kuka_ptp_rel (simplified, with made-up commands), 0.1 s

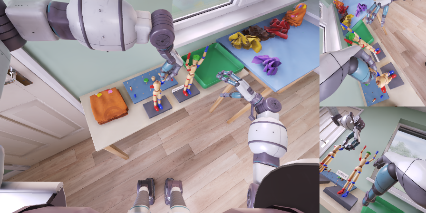R joints 9 21 21 88 116 -70 -89, 590 -353 895, 56 66 -50, 33 38 87, 119, tips 21 -14 152, 30 130 154, 6 130 154. L joints 98 31 -99 113 69 -70 25, 560 -22 1005, -8 37 -93, -50 79 35, 4, tips 22 -47 152, 33 -70 154, 8 -72 153. Torso joints 547. Base. Camera 121 0 1508, 47 0 -88, 1 -100 0

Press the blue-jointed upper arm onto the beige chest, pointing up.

L: PTP_REL {A1 -0.16, A2 -0.03, A3 -0.06, A4 -0.14, A5 -0.15, A6 0.11, A7 -0.06}
L: GRIP(0.0)
